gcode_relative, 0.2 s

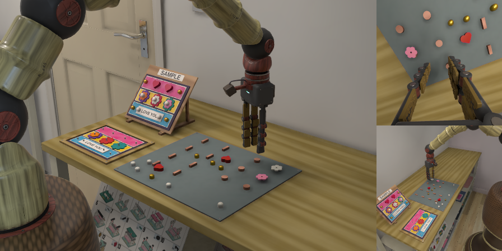R 688 285 76, 0 0 -100, -9 100 0, 39. Base. Camera 83 -966 716, 29 87 -39, 95 -32 -3

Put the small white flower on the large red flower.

G91 G1 X23.2 Y-23.7 Z-7.8 A0.1 B0.2 C-3.1 S39.0
